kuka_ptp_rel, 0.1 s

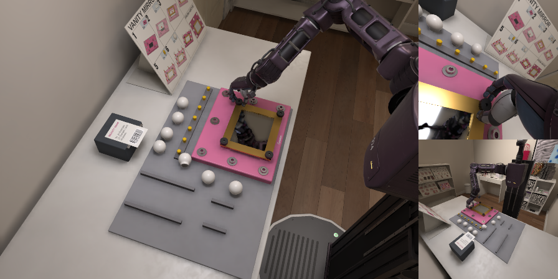R joints 98 53 -136 106 42 -50 102, 490 -269 67, -10 4 -99, 92 -37 -11, 28, tips 13 19 105, 19 60 106, 5 59 105, -8 35 50, -18 33 46. Torso joints 704. Base. Camera 374 517 943, 15 -55 -82, -95 -32 4

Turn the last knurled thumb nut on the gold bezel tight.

PTP_REL {A1 1.93, A2 0.27, A3 -3.10, A4 -1.67, A5 2.33, A6 8.24, A7 -11.29}
GRIP(27.6)
